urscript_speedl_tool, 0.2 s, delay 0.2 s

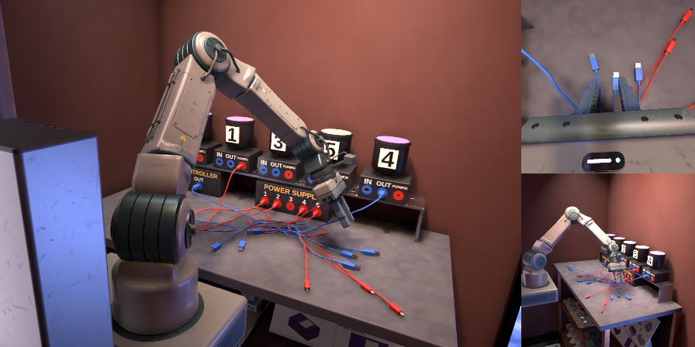R 253 403 900, 52 82 -25, -43 -1 -90, 30. Base. Camera 502, 2 30 95, 100 -6 0

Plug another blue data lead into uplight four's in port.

speedl(in_tool([-0.021, 0.008, 0.032, -0.04, -0.02, 0.06]), a=5)
rq_move(186)
set_base([0.000, 0.000, 0.00])
